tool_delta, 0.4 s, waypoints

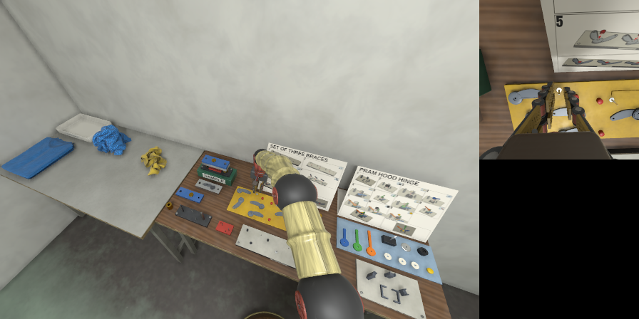R 109 921 609, 0 100 0, 94 0 -35, 19. Base. Camera 975, 0 74 68, 100 0 0

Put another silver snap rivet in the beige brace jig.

R499500520500501500481 B500500500
